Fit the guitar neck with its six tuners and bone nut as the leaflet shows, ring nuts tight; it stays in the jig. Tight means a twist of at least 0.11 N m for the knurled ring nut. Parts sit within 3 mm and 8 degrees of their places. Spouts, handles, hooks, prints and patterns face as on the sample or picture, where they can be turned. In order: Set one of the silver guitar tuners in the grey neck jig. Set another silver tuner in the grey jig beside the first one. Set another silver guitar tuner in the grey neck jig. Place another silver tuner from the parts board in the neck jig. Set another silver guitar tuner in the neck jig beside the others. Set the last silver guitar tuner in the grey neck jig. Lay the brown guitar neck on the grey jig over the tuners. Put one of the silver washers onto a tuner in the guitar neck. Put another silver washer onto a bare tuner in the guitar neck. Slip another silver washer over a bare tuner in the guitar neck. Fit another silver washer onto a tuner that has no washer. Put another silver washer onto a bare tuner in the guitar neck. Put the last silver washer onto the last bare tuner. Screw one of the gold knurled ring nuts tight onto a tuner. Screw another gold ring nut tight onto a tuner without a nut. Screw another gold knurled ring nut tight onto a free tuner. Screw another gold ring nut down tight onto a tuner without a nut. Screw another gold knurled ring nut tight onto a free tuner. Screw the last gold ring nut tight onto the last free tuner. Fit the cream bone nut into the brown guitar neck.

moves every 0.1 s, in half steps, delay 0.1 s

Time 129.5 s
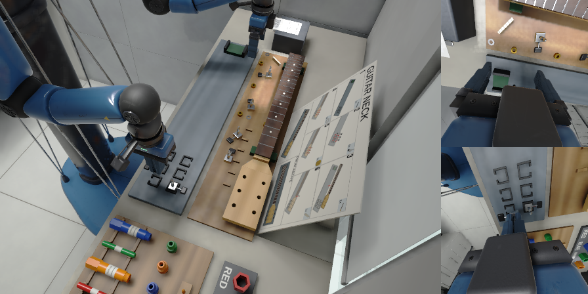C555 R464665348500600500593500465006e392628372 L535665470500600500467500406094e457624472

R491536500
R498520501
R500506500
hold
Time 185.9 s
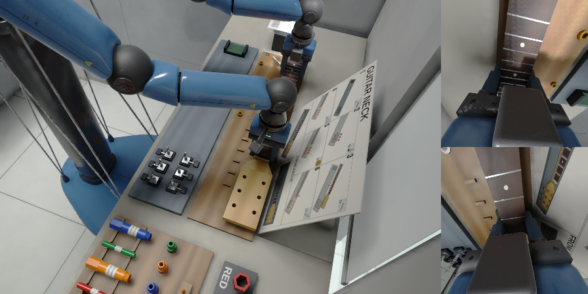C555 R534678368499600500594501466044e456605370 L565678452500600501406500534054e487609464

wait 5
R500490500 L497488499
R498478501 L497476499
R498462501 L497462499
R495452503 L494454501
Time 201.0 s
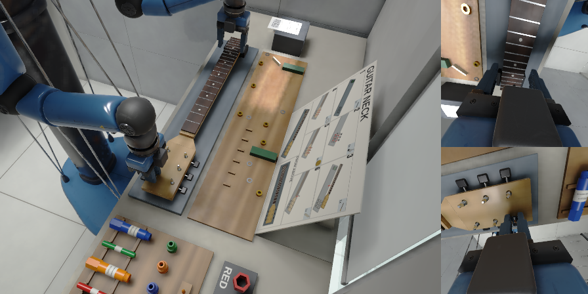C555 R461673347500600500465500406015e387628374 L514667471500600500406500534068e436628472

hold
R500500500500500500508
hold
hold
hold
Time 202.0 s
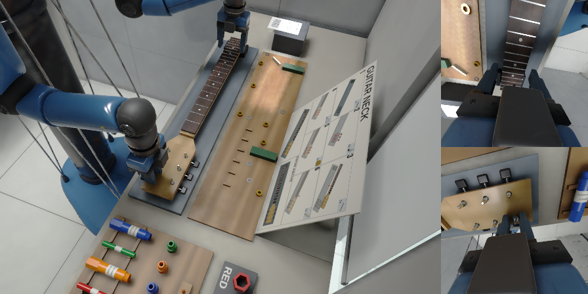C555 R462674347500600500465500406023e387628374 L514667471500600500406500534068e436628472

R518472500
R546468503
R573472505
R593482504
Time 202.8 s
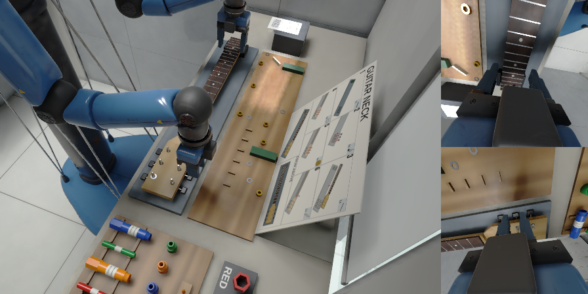C555 R492666349499600500465500406023e414626367 L514667471500600500406500534068e436628472

R609498506
R606502505
R597508505
R572522503
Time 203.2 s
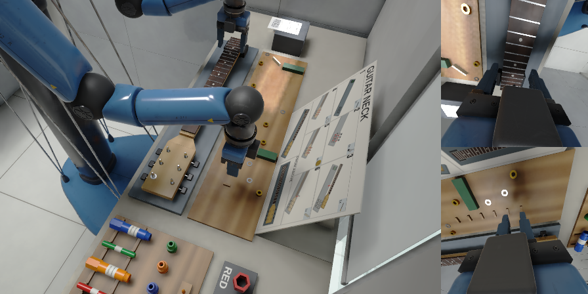C555 R516667350499600500465500406023e436618364 L514667471500600500406500534068e436628472

R545536501
R520540499
R504534500
R498518501
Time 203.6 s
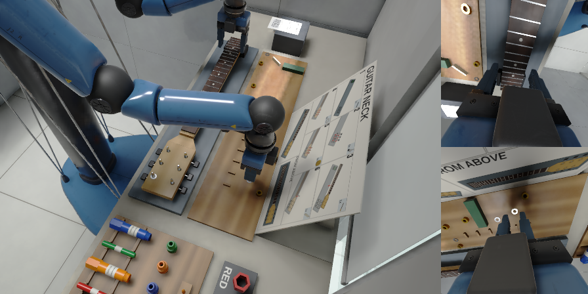C555 R525674350499600500465500406023e446612363 L514667471500600500406500534068e436628472

R497506499
hold
hold
hold
hold
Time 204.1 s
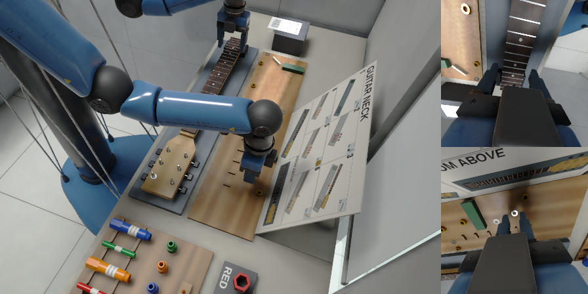C555 R524676350500600500465500406023e446612363 L514667471500600500406500534068e436628472

hold
R500514500
R500530500
R500530500
R498522501
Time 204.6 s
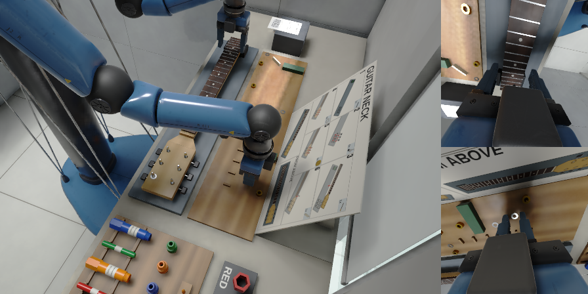C555 R524680350500600500465500406023e446612363 L514667471500600500406500534068e436628472

R498512501
hold
hold
R500502500500500500497
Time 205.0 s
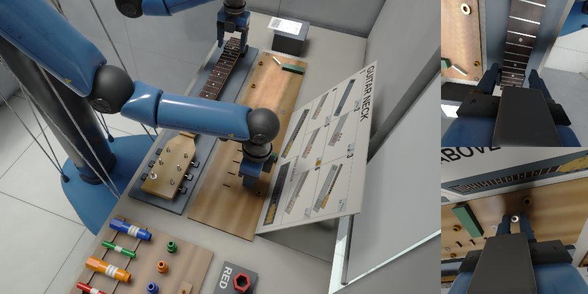C555 R524682350500600500465500406023e446612363 L514667471500600500406500534068e436628472

hold
hold
hold
R500502500500500500497
hold
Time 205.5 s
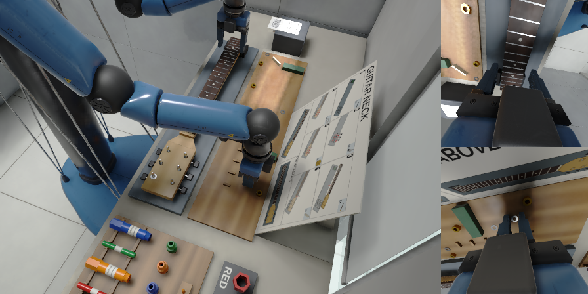C555 R524682350500600500465500406018e446612363 L514667471500600500406500534068e436628472

R500502500500500500497
hold
R500502500500500500497
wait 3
R500484500
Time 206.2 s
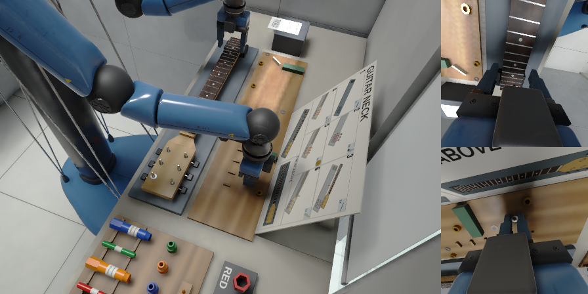C555 R524682350500600500465500406015e446612363 L514667471500600500406500534068e436628472

R500464500
R496444500
R486432498
R459438493
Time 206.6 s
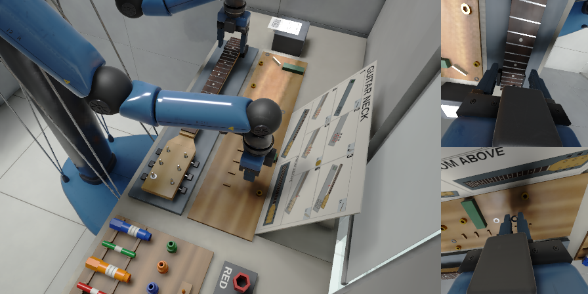C555 R524673350500600500465500406015e445613363 L514667471500600500406500534068e436628472

R429454490
R406472485
R395486484
R388496483
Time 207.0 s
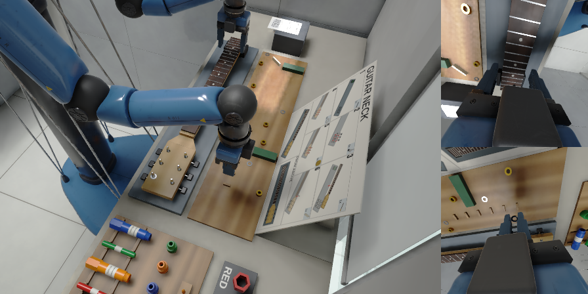C555 R507664348501600500465500406015e433620363 L514667471500600500406500534068e436628472

R388500483
R392502483
R400502486
R424502490
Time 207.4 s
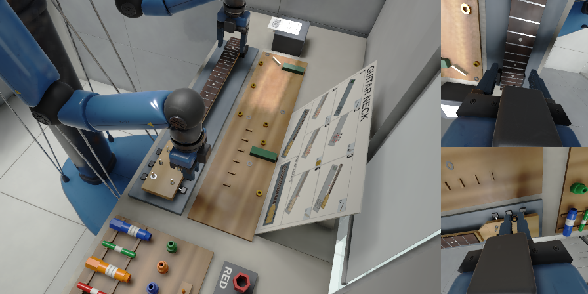C555 R483664344501600500465500406015e412626366 L514667471500600500406500534068e436628472

R452502492
R478502495
hold
R500500500
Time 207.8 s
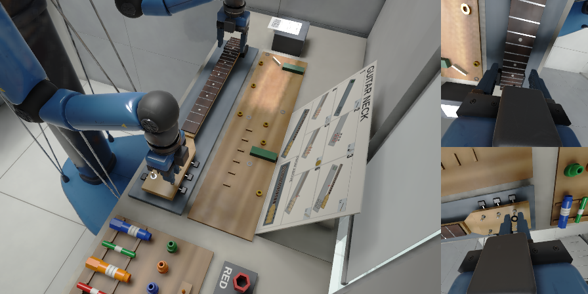C555 R474664343500600500465500406015e402628368 L514667471500600500406500534068e436628472

hold
hold
hold
hold
R498506501
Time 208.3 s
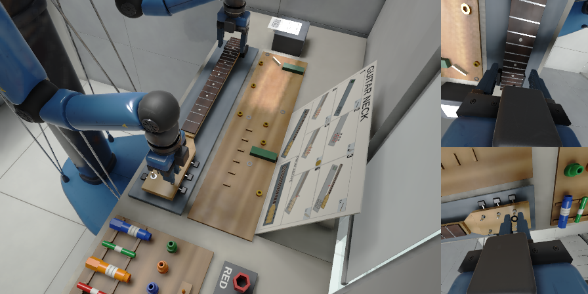C555 R474664343500600500465500406015e402628368 L514667471500600500406500534068e436628472

R496514502
R497518504
R499518503
R498520501
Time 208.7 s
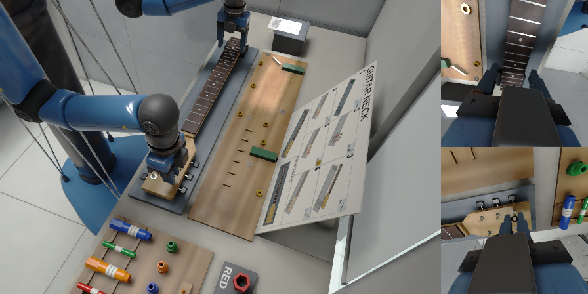C555 R474667343500600500465500406015e401628369 L514667471500600500406500534068e436628472

R497520499
R500520500
R500518500
R500514500
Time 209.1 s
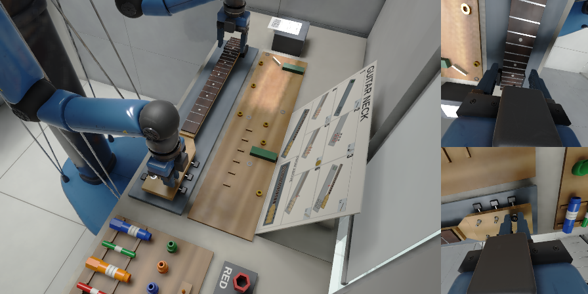C555 R474671343500600500465500406015e400628369 L514667471500600500406500534068e436628472

R500510500
R500506500
hold
hold
